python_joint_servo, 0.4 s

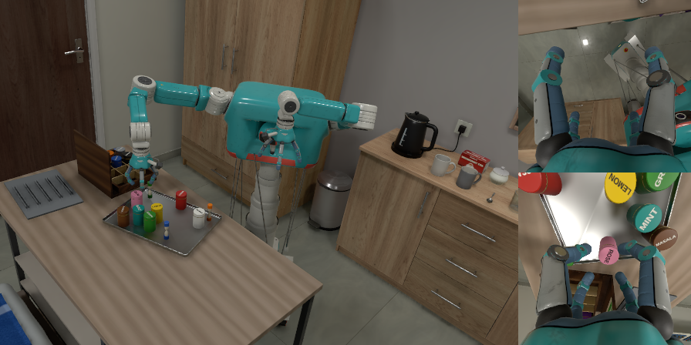R joints 77 88 -80 94 -79 80 -87, 453 -474 132, 0 0 -100, 34 -94 0, 53, tips 0 -33 123, 33 0 123, 0 33 123, -33 0 123. L joints 113 35 -73 86 -66 97 -12, 418 31 308, 0 0 -100, 0 -100 0, 126, tips 0 73 123, 73 0 123, 0 -73 123, -73 0 123. Torso joints 423. Base. Camera 1819 7 1071, -86 -3 -51, -10 99 12
right.servo_j([1.341, 1.528, -1.388, 1.647, -1.381, 1.394, -1.522])
right.gripper.move(0.053)
right.move_thumb(0.000, -0.033, 0.123)
right.move_index(0.033, 0.000, 0.123)
right.move_middle(0.000, 0.033, 0.123)
right.move_ring(-0.033, 0.000, 0.123)
left.servo_j([1.964, 0.610, -1.274, 1.509, -1.151, 1.687, -0.218])
left.gripper.move(0.126)
left.move_thumb(0.000, 0.073, 0.123)
left.move_index(0.073, 0.000, 0.123)
left.move_middle(0.000, -0.073, 0.123)
left.move_ring(-0.073, 0.000, 0.123)
torso.move(0.423)
base.move(0.000, 0.000, 0.000)

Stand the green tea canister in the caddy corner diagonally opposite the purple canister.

right.servo_j([1.397, 1.204, -1.372, 1.302, -1.420, 1.457, -1.613])
right.gripper.move(0.052)
right.move_thumb(0.000, -0.032, 0.123)
